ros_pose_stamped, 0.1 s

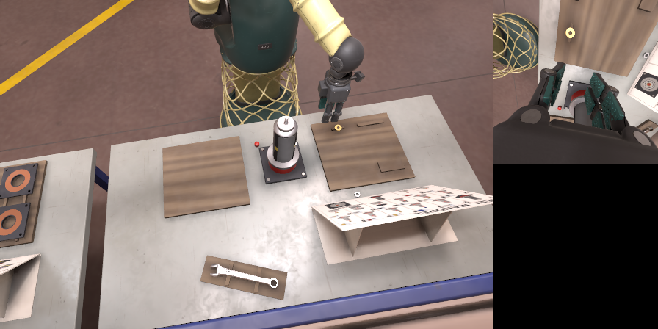R 638 140 189, 0 -1 -100, 100 -6 1, 46. Base. Camera 1200 -153 993, -46 1 -89, 13 99 -6
pose: {position: {x: 0.6381, y: 0.1400, z: 0.1890}, orientation: {x: 0.727, y: 0.687, z: -0.003, w: 0.007}}
gripper: {position: 0.0463}
base: {forward: 0.0000, left: 0.0000, turn_left: 0.000}

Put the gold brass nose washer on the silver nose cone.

pose: {position: {x: 0.6230, y: 0.1735, z: 0.1496}, orientation: {x: 0.713, y: 0.701, z: 0.001, w: 0.004}}
base: {forward: -0.0002, left: 0.0001, turn_left: 0.000}
